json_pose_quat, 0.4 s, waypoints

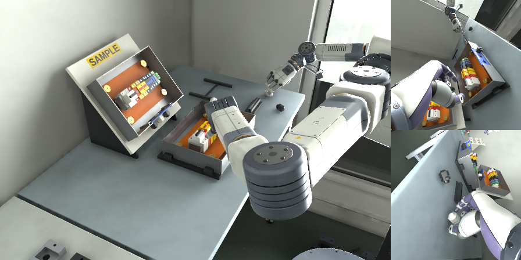R 577 -275 18, 48 19 -86, -11 98 15, 20, tips 14 23 124, 15 72 125, 6 43 75, -10 40 66, -22 39 59. L 430 280 192, 52 -1 -85, -24 96 -16, 20, tips 15 -23 124, 15 -72 125, 7 -44 74, -10 -40 66, -21 -39 60. Base. Camera -140 972 837, 55 -60 -59, -73 -68 0
{"right": {"position": [0.577, -0.275, 0.018], "rotation": [0.251, -0.034, 0.963, 0.088], "gripper": 0.020, "thumb": [0.014, 0.023, 0.124], "index": [0.015, 0.072, 0.125], "middle": [0.006, 0.043, 0.075], "ring": [-0.010, 0.040, 0.066], "little": [-0.022, 0.039, 0.059]}, "left": {"position": [0.430, 0.280, 0.192], "rotation": [0.268, -0.139, 0.952, -0.043], "gripper": 0.020, "thumb": [0.015, -0.023, 0.124], "index": [0.015, -0.072, 0.125], "middle": [0.007, -0.044, 0.074], "ring": [-0.010, -0.040, 0.066], "little": [-0.021, -0.039, 0.060]}, "base": [0.000, 0.000, 0.000]}

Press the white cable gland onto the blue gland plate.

{"right": {"position": [0.577, -0.275, 0.017], "gripper": 0.000, "thumb": [0.016, 0.041, 0.120], "index": [0.017, 0.053, 0.121], "middle": [0.006, 0.043, 0.073], "ring": [-0.010, 0.040, 0.064], "little": [-0.021, 0.040, 0.058]}, "left": {"index": [0.016, -0.072, 0.125], "little": [-0.021, -0.039, 0.059]}}
